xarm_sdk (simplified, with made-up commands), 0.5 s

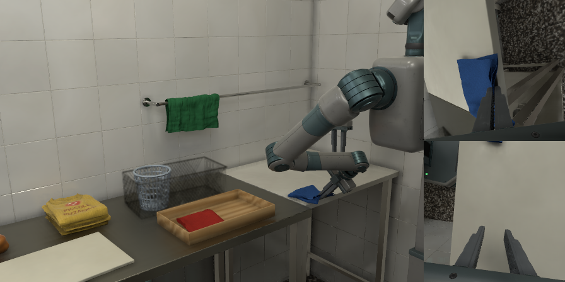R 633 -330 141, -3 -1 -100, 100 7 -3, 40. L 459 -38 26, 66 4 -75, -75 -5 -66, 3. Base. Camera -764 1295 710, 83 -51 -24, -53 -85 -2
right.set_servo_cartesian([633.4, -330.3, 141.1, -178.0, 0.3, 93.9])
right.set_gripper_position(267)
left.set_servo_cartesian([458.8, -37.8, 26.1, -138.6, 0.0, -86.5])
left.set_gripper_position(22)
base.move(0.0, 0.0, 0.0)

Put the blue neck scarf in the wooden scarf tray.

right.set_servo_cartesian([633.4, -330.4, 141.4, -178.0, 0.3, 93.9])
left.set_servo_cartesian([476.4, -35.0, 87.2, -143.8, -0.1, -86.6])
left.set_gripper_position(0)
base.move(-0.1, 0.0, 0.0)
